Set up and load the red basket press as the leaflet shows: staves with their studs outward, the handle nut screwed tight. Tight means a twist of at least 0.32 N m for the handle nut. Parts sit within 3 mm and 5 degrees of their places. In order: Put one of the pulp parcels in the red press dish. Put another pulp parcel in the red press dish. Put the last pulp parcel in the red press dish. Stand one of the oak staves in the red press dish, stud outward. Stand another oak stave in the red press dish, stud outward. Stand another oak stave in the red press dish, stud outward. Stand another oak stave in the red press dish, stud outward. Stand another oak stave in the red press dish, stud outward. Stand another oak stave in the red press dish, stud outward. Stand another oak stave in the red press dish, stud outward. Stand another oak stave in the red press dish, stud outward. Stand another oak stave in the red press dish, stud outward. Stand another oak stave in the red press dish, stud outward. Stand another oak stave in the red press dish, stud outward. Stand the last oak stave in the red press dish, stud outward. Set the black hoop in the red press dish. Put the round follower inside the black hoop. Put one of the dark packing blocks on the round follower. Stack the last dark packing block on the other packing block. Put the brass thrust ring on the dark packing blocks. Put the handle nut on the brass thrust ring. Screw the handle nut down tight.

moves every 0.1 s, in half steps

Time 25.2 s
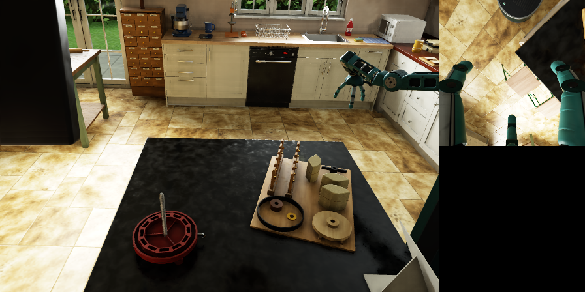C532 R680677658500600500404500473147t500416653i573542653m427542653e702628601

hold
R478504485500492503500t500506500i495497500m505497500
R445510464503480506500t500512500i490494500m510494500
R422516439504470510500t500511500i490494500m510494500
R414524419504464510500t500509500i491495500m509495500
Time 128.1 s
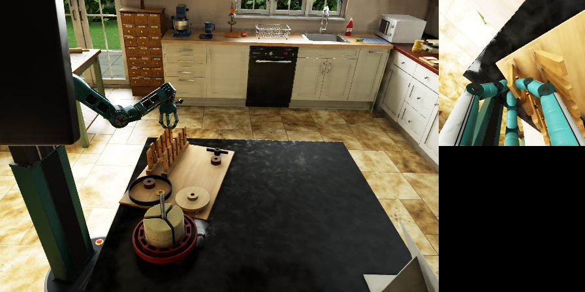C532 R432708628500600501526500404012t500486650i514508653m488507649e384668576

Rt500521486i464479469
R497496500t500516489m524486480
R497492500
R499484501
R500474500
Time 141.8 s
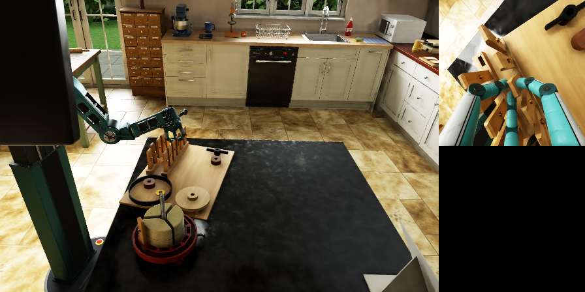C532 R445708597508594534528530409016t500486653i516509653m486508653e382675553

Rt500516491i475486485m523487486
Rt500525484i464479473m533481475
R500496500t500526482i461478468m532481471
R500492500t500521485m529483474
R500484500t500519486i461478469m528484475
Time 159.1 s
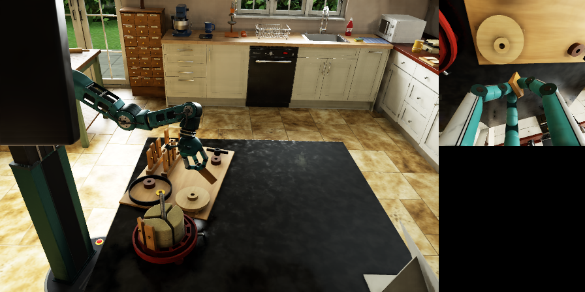C532 R477691509526596510560475576004t500494648i516509653m494503649e410646531

R420502400474474536500
R415500404477476536500
R413498409480480536500
R407494415482484539500
R404488420484488541500
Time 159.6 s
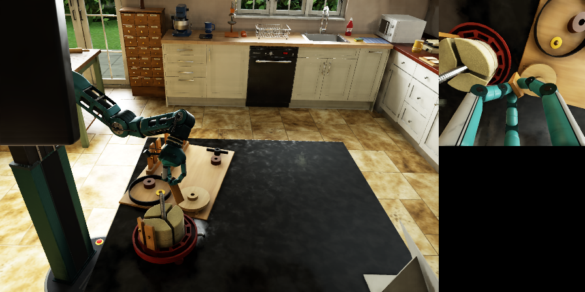C532 R453690484492600495548509588004t500494648i516509653m494503649e406649524

R405490428485490539500
R416494436487494532500
R454504453493498521500
R492512469496500510500
R509514480
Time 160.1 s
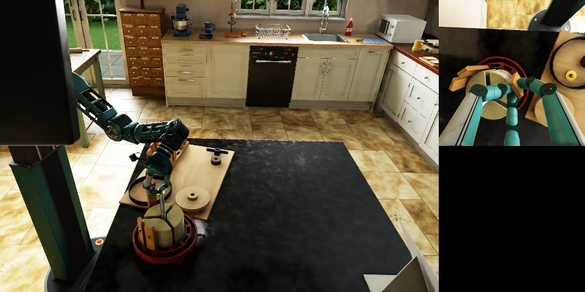C532 R440691471472595487541524588004t500494648i516509653m494503649e403651519

R510512487
hold
hold
hold
hold
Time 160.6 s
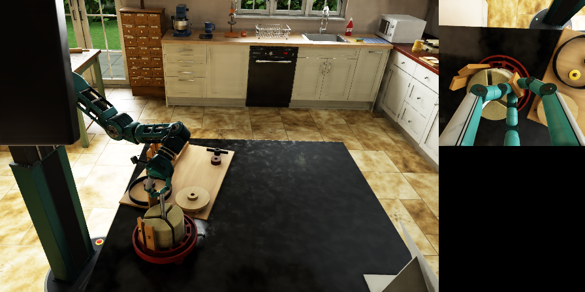C532 R441692470472595487541524588004t500494648i516509653m494503649e404650519

hold
hold
hold
hold
R499504501501500499500
R496508501
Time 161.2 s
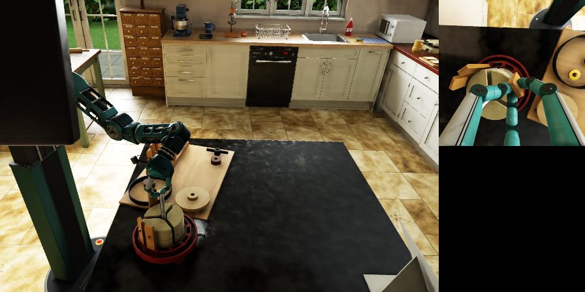C532 R441692470473595487541524588004t500494648i516509653m494503649e404650519

R497512500
R500512500
R500512500
R500512500
R500512500
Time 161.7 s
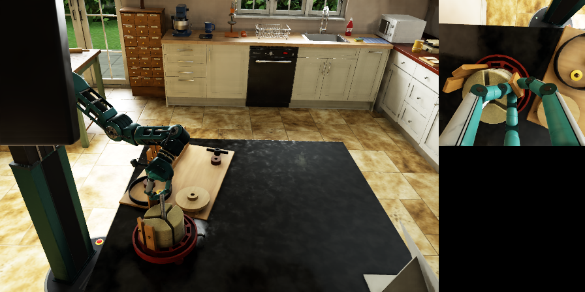C532 R440695470473595487541524588004t500494648i516509653m494503649e403651519

R500510500
R500510500
R499512501
R499512501
R500512500
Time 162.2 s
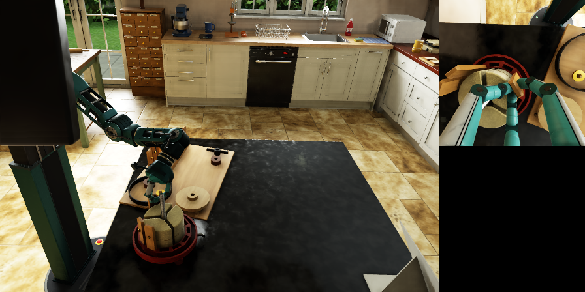C532 R440698470473595487541524588004t500494648i516509653m494503649e403651519

R500510500
hold
hold
Rt500517488i465480473m525485477
Rt500504496i479488486m511494490
R500502500t500486502i499500497m490506500
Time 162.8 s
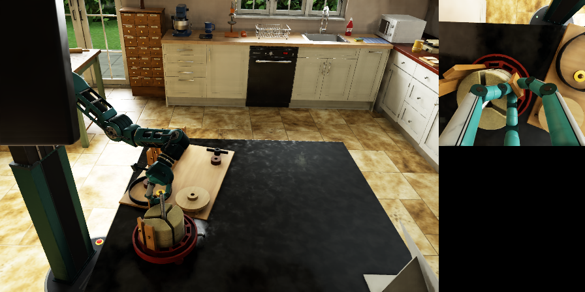C532 R440699470473595487541524588005t500493648i517510653m494503649e403651519

Rt500478504i508505500m481511503
Rt500477505i509505501m479512505
Ri509505502m483510504
Rt500496501i504502501m494503502
Rt500501500m497502501
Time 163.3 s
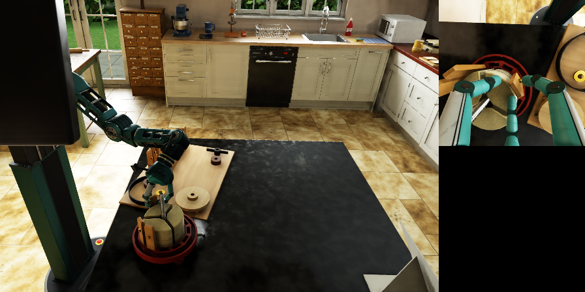C532 R440699470473595487541524588042t500469653i526515653m476514652e403651519

hold
Ri499500500m498501501
Rt500501500
Rm497502501
R500494500
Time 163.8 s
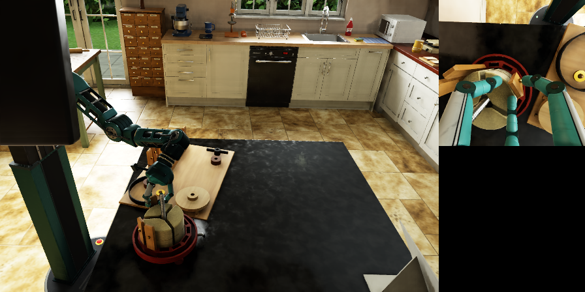C532 R440699470473595487541524588040t500471653i525514653m476514652e403651519

R500476500
R503462503
R507458507501498501500m501499500
R515466516501494504500
R526476527501488504500
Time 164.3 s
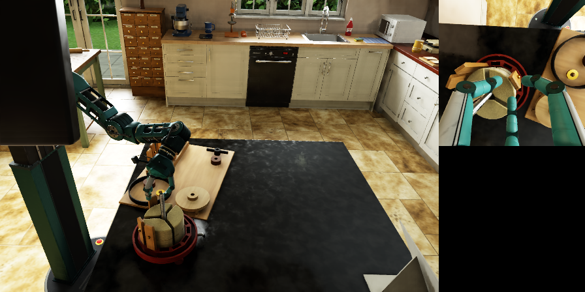C532 R442691471472595487539523589041t500471653i525514653m474515653e404649519

R537486545501482504500
R548490562501476504500
R558490580501472504500
R563490597503470503500
R559492610504472501500
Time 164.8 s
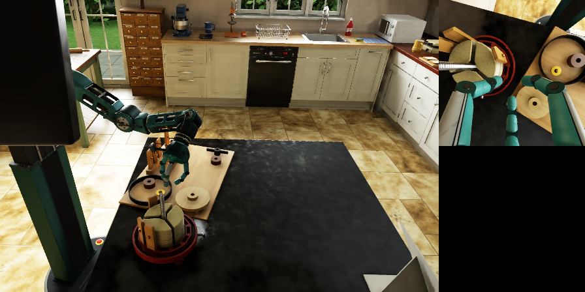C532 R455688489472594482518523596041t500471653i525514653m475515653e410645530

R553494616504474499500
R545494618506478497500
R536496621507484496500
R527498624509488494500
R522500623511490492500
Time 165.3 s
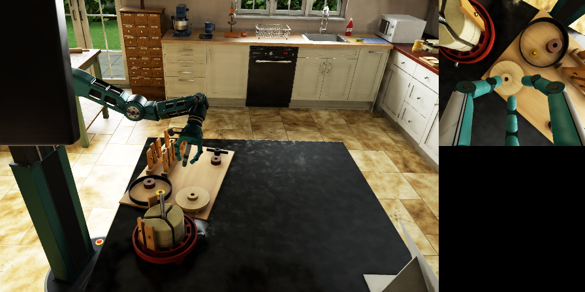C532 R466687520477596482501518598041t500471653i525514653m475515653e414642547

R516502626513492490500
R513504626512492489500
R509506625512492486500
R508510623513492485500
R503512625514490483500
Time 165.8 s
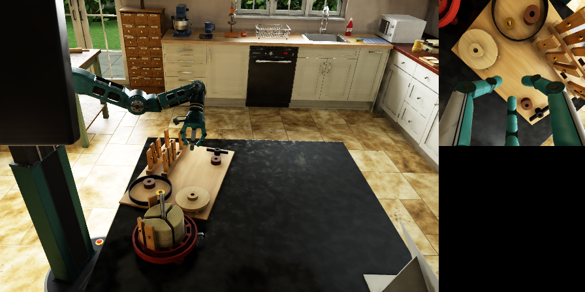C532 R470689554489599491495508599041t500471653i525514653m475515653e412643562

R498514624514488483500
R489516624514488483500
R481518621514490483500
R472520621513490485500
R463522620513490485500
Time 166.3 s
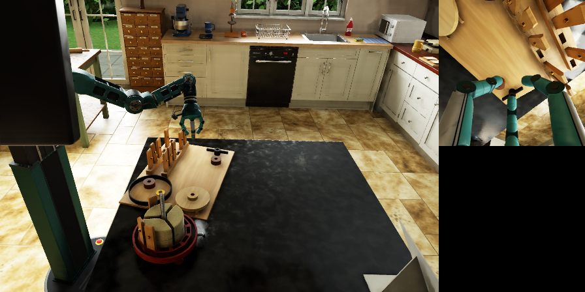C532 R467693587505600503485498599041t500471653i525514653m475515653e403649576

R457522617513488485500
R456522615514486483500
R458518607516486482500
R463516588516486485500
R472512563513490488500
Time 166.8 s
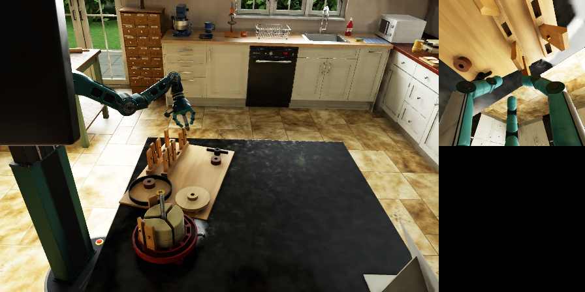C532 R457698616519597516472489596041t500471653i525514653m475515653e390657585

R484508538509494492500
R493504518506498494500
hold
hold
hold
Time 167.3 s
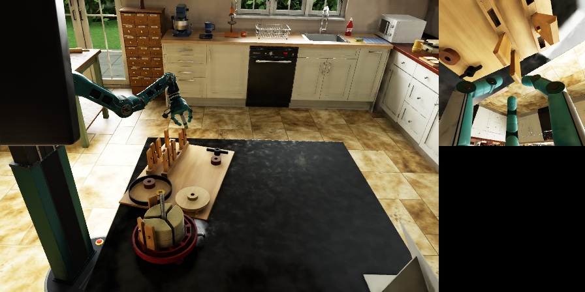C532 R455699622523595521470487594041t500471653i525514653m475515653e387660586

hold
hold
R499518501499498501500t500505500i495497500m505497500
R499536501
R499540501t500505500i495497500m505497500
R499532501t500505500i495497500m505497500
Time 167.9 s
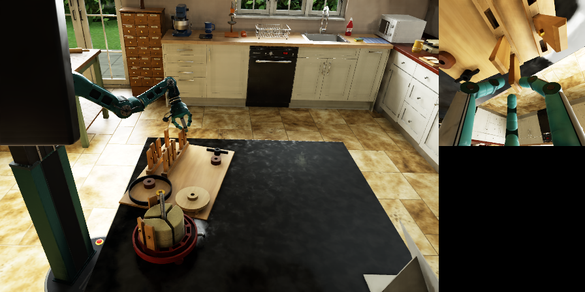C532 R454706622522595521469487594030t500477653i520512653m480512653e386661585

R499520501t500505500i495497500m505497500
R500510500t500505500i495497500m505497500
R501504499t500505500i495497500m505497500
Rt500505500i495497500m505497500
Rt500503500i499499499m501500499
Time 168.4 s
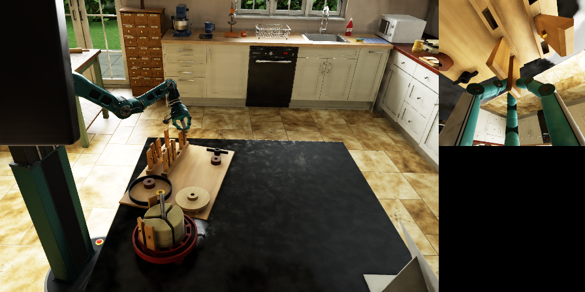C532 R454708622522595521469487594017t500484653i515509654m485509654e386661585

Rt500510494i484491490m515492491
Rt500521488i471483479m527484480
R500500500t500527482i462478468m535480471
Rt500522485i461478467m531483474
Rt500518488i462478469m526486478
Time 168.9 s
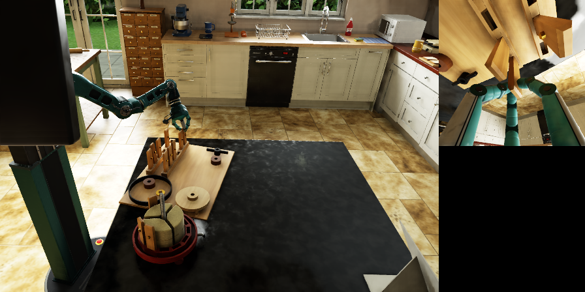C532 R454708622521595521469487594006t500493648i516509653m493504649e386661585

R503496500t500517489m526487479
R503492500m526487479
R501482499i461478468m526488479
R501472499t501516489m526488479
R501460499t501516489m526489479
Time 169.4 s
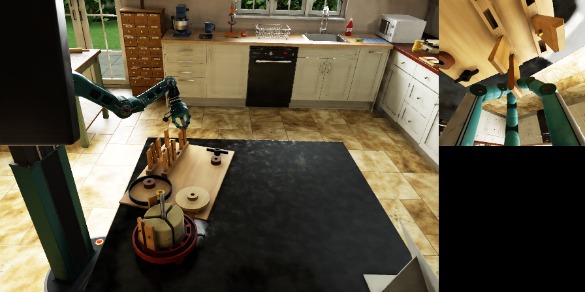C532 R454704622521595521469487594006t500493648i516509653m493504649e386661585

R501452499t501516489m527489479
R503458500t501516489i461478467m527490479
R500472500t500518487i462478468m526485476
R499486501
R499494501
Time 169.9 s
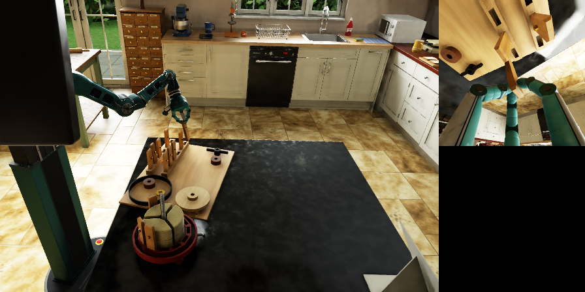C532 R455696622522595521469487594005t500494647i516509653m494504648e388659587

hold
hold
hold
R523506492503524506500
R547512480506552509500
R570510455508576506500
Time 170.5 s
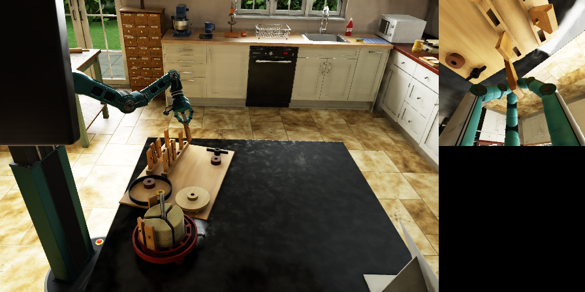C532 R459697620523596518486484598004t500494647i516509653m494504648e393653588

R579506432511592500500
R578500414513600496500
R568498404514600492500
R557496398516600490500
R546496398516602490500
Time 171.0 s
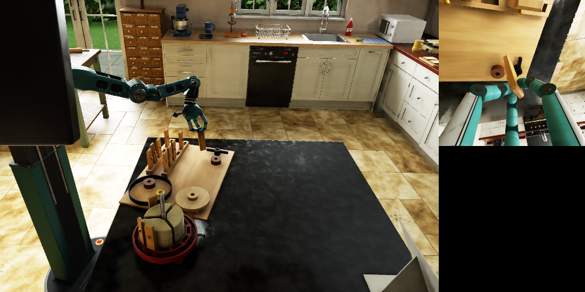C532 R478698598537593504565472571004t500494647i516509653m494504648e409638580

R536496396514602492500
R526496394514602495500
R516496393513602496500
R506496391513602499500
R496496387511602500500
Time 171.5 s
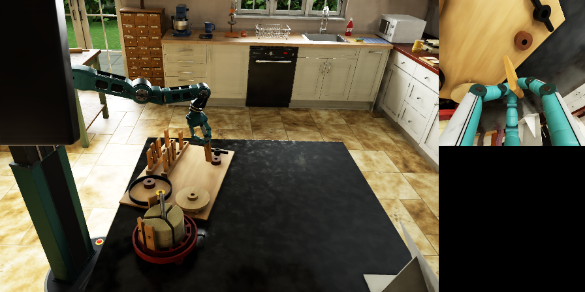C532 R484697572535592482593464496004t500494647i516509653m494504648e417632564

R488494384511602503500
R481492379510602504500
R475490377508602506500
R468490375506600506500
R463488375504596507500
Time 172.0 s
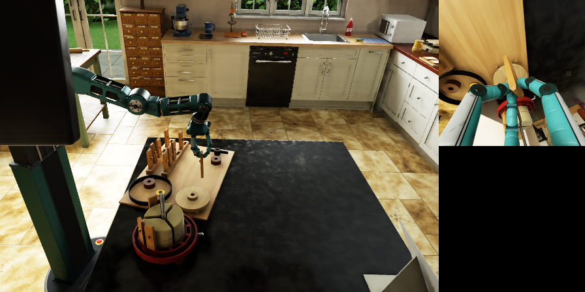C532 R478695537504595469545471416004t500494647i516509653m494504648e417636543

R456486376503592506500
R450484379501590507500
R441486382500588506500
R438484384499586504500
R430484387500584503500
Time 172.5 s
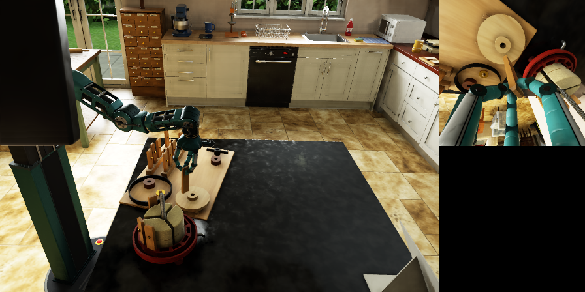C532 R463691506477595479470473409004t500494647i516509653m494504648e409644522

R430484390500582500500
R440492397497574494500
R456500409496562490500
R476510432496536493500
R494516459497512497500
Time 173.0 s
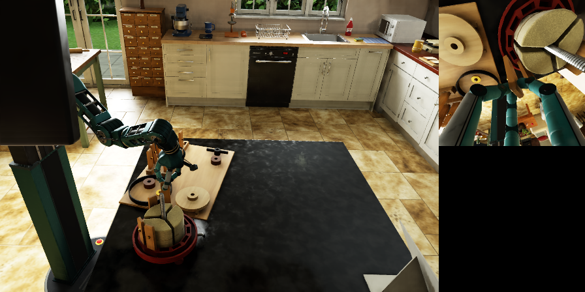C532 R449690481474596494423476442004t500494647i516509653m494504648e398650508

R505516479
R504510487
R502504493500500500500
hold
R500500500
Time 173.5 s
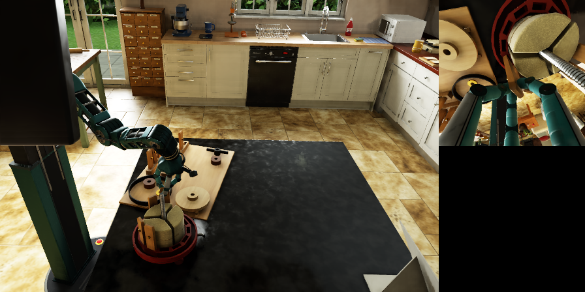C532 R450693478474596494422475442004t500494647i516509653m494504648e398649507

hold
hold
hold
hold
R497500500499500501500
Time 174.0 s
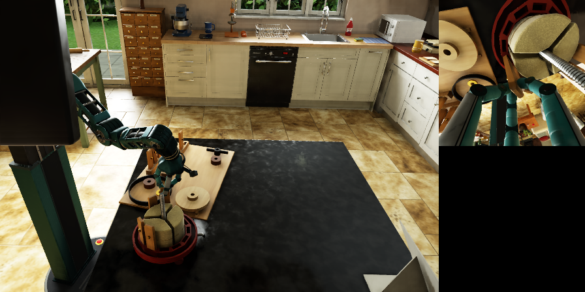C532 R450693478474596494422475442004t500494647i516509653m494504648e398649507

R497502500497500503500
R500506500497500503500
R500510500
R500510500
R500512500
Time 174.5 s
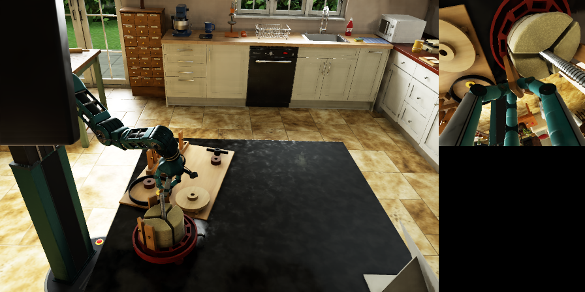C532 R450694478472596492423473443004t500494647i516509653m494504648e398649507

R500512500
R500512500
R500510500
R500510500
R500512500
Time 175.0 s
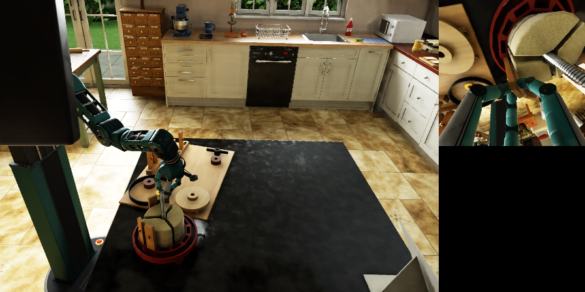C532 R450698477472596492423473443004t500494647i516509653m494504648e398650507

R500512500
R500510500
R500506500
hold
hold
Rt500516489i463478470m525485478
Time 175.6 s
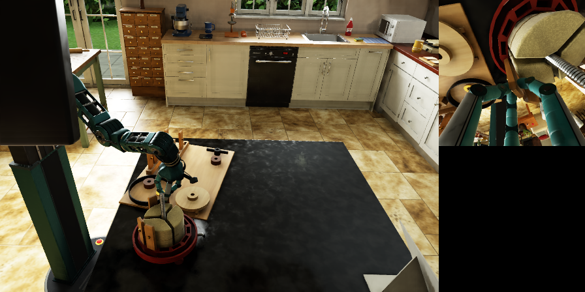C532 R450700477472596492423473443004t500494647i516509653m494504648e397650508

Rt500507495i473484481m515491488
Rt500489502i493496494m496503499
Rt500479505i507504499m482510504
Rt500477506i509505500m480512505
Rt500483504i510506501m480511505
Rt500495501i505503501m492505502
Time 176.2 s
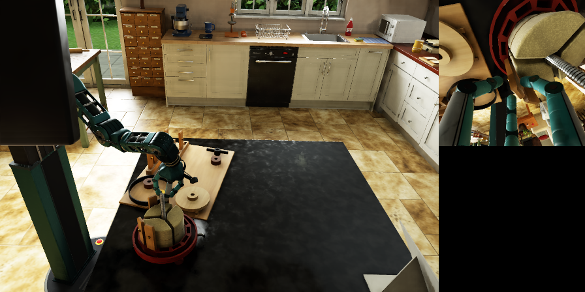C532 R450700477473596492423473443040t500471653i524514652m476514652e397650508

Rm499501500
hold
Rt500501500
Ri499500500m501499500
hold
R500496500
R500488500
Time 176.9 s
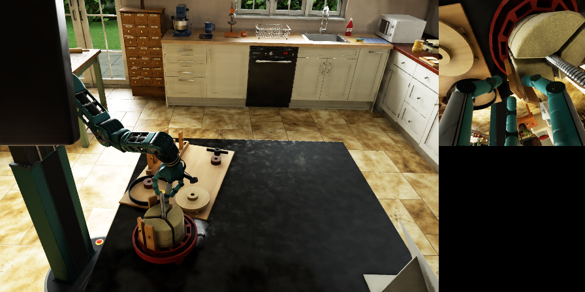C532 R450700477473596492423473443042t500471653i525515653m475515653e397650508

R500482500
R500480500
R499478501
R499478501
R500480503
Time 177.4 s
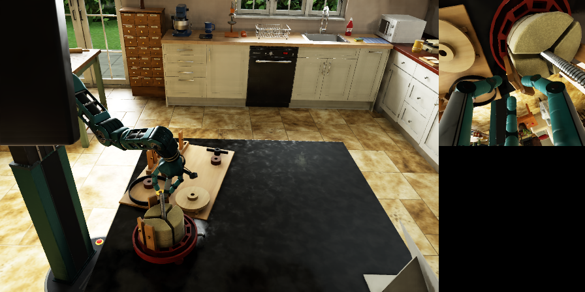C532 R450694478473596492422473443041t500471653i525514653m475515653e398649507

R500482506501498501500
R500482511
R500488517501496501500
R501492521503494503500
R501494527504492501500
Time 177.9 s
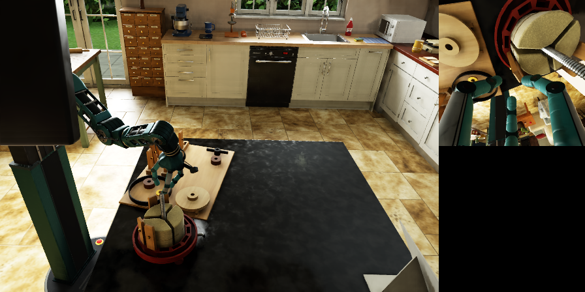C532 R450690481472596493425473440041t500471653i525514653m475515653e399649508

R505494537506490500500
R509494555507486499500
R517492572509482497500
R525492595509478494500
R529494614510476490500
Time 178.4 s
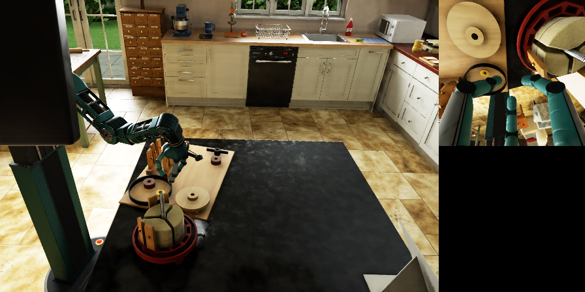C532 R453689497475597495433479428041t500471653i525514653m475515653e401652515

R527494624510476487500
R520494625509476486500
R510496626510478487500
R498498627509478489500
R488502626509476492500
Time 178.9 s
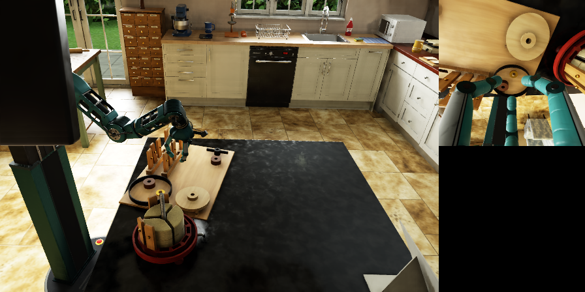C532 R458687530487599498449492414041t500471653i525514653m475515653e400659531

R482506626509474492500
R474510625507472493500
R467514621506468494500
R460516620507464496500
R455520618507462496500
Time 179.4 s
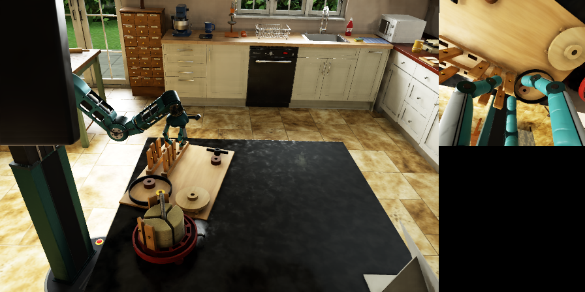C532 R451690563493600501474499403041t500471653i525514653m475515653e394667546

R450522615507462496500
R448522614507462496500
R447520612509462494500
R448520614510464493500
R451518614514468489500
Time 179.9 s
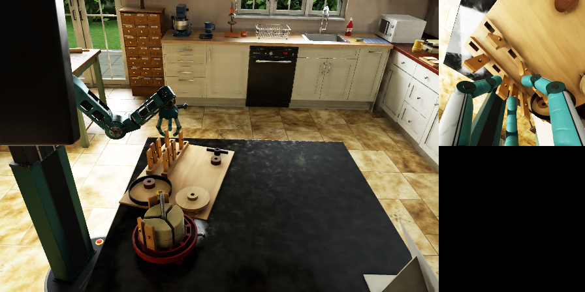C532 R438696594498600506509506401041t500471653i525514653m475515653e385672558

R456516607516472488500
R465510584514480489500
R475508560510486493500
R487504535507492496500
R493504518504496499500
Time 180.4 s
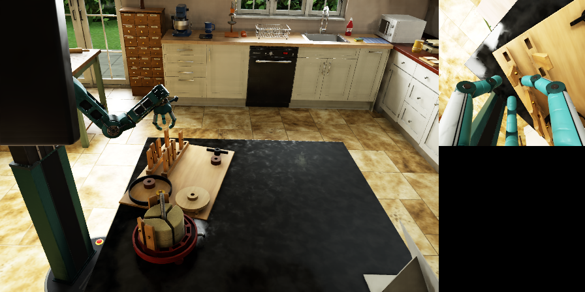C532 R429699614504599515527514405041t500471653i525514653m475515653e379675564

hold
hold
hold
hold
hold
R500518500t500504500i497498500m503498500
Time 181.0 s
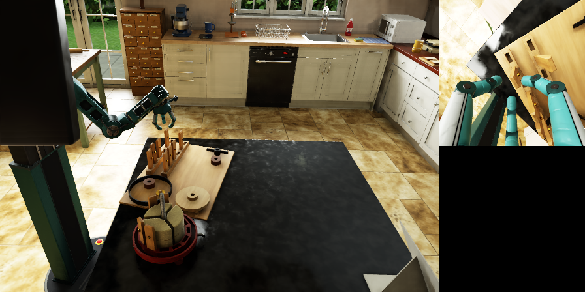C532 R429699615504599517527515405041t500471653i525514653m475515653e378675564

R499538499503502500500t500506500i495497500m505497500
R499542499t500506500
R499532499t500506500i495497500m505497500
R500518500t500506500i495497500m505497500
R500510500t500506500i495497500m505497500
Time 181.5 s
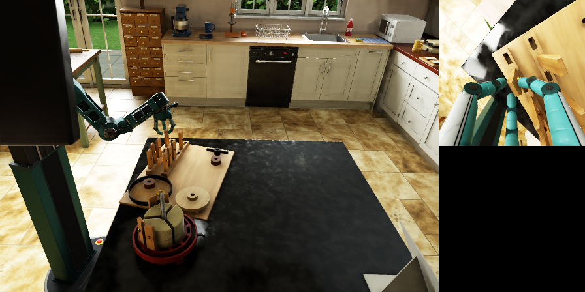C532 R429707615504598518527516405024t500481653i518510653m482510653e375677563

Rt500506500i495497500m505497500
Rt500506500i495497500m505497500
Rt500506499i499499499m505497499
Rt500500499m506497499
Rt500507497i490494495m508496496
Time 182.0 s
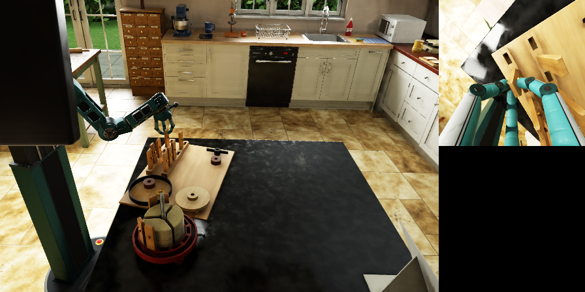C532 R429708615504598518527516405015t500486653i517510653m488507653e375677563

Rt500517491i475486486m519489488
Rt500526484i466480475m529483476
Rt500526482i463479470m530483473
R500496500t500521486i464479472m525485478
R499492501t500519487i465480473m524486479
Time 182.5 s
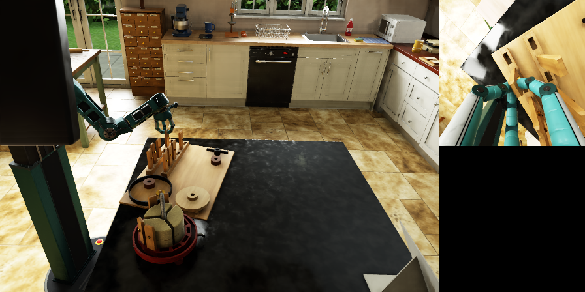C532 R429707615504598518527516405005t500494649i516509653m494503649e375677563

R499484501i465480474m523486480
R500474500
R500460500500500500500t500518488m523487481
R500452500i466480475
R500458500
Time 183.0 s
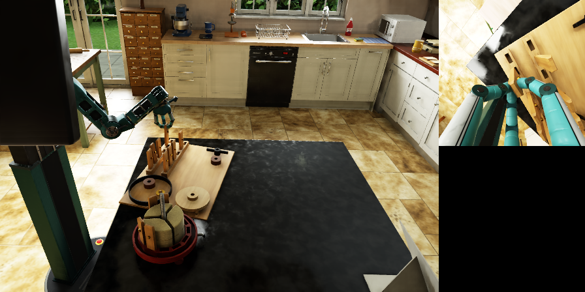C532 R429698615505598517527516405005t500494649i516510653m494504649e377676564

R499472499
R500484500
hold
hold
hold
R523504466489490488500
